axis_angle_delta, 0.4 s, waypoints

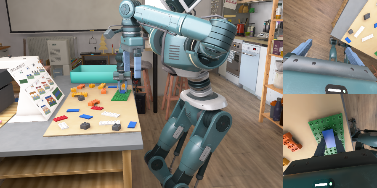R 244 -433 33, 0 1 -100, -91 42 1, 31. L 401 273 303, 1 -1 -100, 0 -100 1, 110. Base. Camera 671 1127 487, -32 -90 -29, -94 34 -2

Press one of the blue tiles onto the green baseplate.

right position: 0.0 0.0 -0.5; rotation: 0.25 0.03 0.97 0.3; gripper: 0.0
left position: 0.0 0.0 0.0
base: 0.0 0.0 0.0
